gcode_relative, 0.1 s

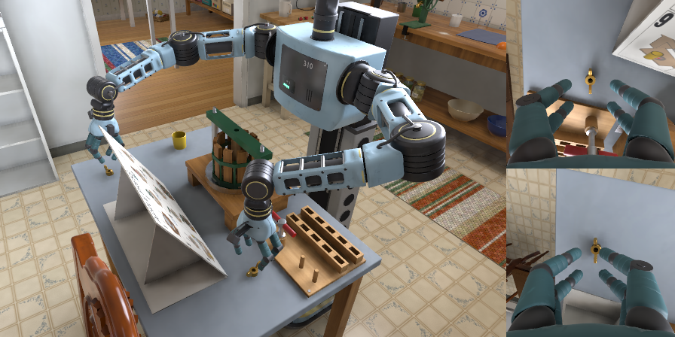R 645 -305 65, 17 4 -98, -96 -21 -17, 24, tips 19 -20 131, 19 20 131, -19 20 131, -19 -20 131. L 462 288 65, 0 0 -100, 28 -96 0, 52, tips 19 34 130, 19 -34 131, -19 -34 131, -19 34 131. Base. Camera 807 749 734, -47 -66 -59, -83 56 4

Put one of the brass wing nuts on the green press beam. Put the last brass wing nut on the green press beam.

T1 G91 G1 X-0.7 Y0.4 Z-9.7 A0.0 B0.0 C0.0 S23.5
T2 G91 G1 X0.0 Y0.2 Z-10.6 A0.0 B0.0 C0.0 S38.5
T2 M100 (thumb) 0.0 -12.6 0.0
T2 M100 (index) 0.0 11.8 0.0
T2 M100 (middle) 0.0 12.2 0.0
T2 M100 (ring) 0.0 -12.4 0.0
